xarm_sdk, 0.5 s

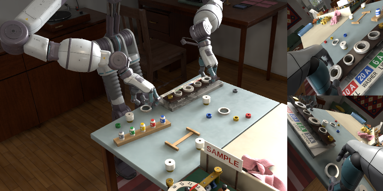R 464 -260 806, 1 0 -100, 94 34 1, 35, tips 23 20 140, 23 96 141, 9 54 93. L 551 94 828, 0 -1 -100, -94 34 0, 30, tips 23 -23 136, 24 -92 137, 9 -56 79. Base. Camera 1504 -1176 1673, -65 57 -51, 68 73 -6
right.set_servo_cartesian([464.4, -259.9, 806.3, 179.4, 0.2, 109.7])
right.set_gripper_position(251)
right.move_thumb(22.8, 19.7, 139.7)
right.move_index(23.1, 96.3, 141.5)
right.move_middle(8.7, 54.1, 92.6)
left.set_servo_cartesian([550.5, 94.1, 828.2, -179.7, -0.3, -110.1])
left.set_gripper_position(218)
left.move_thumb(23.2, -23.3, 136.1)
left.move_index(24.1, -92.3, 137.0)
left.move_middle(8.8, -56.1, 78.7)
base.move(0.0, 0.0, 0.0)

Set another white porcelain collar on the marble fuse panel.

right.set_servo_cartesian([464.3, -259.3, 786.0, 179.4, 0.1, 109.7])
right.set_gripper_position(252)
right.move_thumb(22.8, 19.5, 140.5)
right.move_index(23.2, 96.2, 141.8)
left.set_servo_cartesian([550.6, 94.1, 828.1, -179.7, -0.3, -110.1])
left.set_gripper_position(107)
left.move_thumb(23.6, -27.7, 135.9)
left.move_index(24.6, -88.4, 136.4)
left.move_middle(8.8, -56.2, 78.7)
base.move(0.0, 0.1, 0.0)
